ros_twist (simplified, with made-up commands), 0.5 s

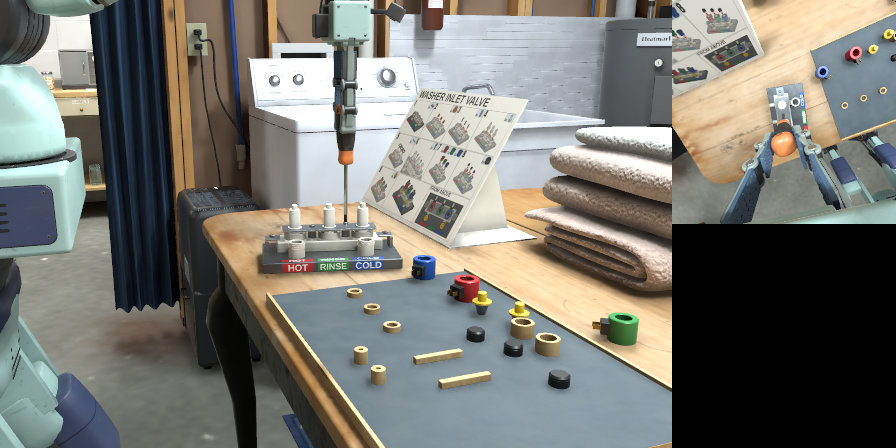R 502 296 1004, 0 1 -100, -9 -100 -2, 32. Camera 160 -765 1112, 28 93 -25, 96 -29 0

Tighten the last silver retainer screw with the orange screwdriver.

twist: {linear: {x: 0.000, y: 0.002, z: 0.000}, angular: {x: 0.00, y: 0.02, z: -1.73}}
gripper: {position: 0.000}
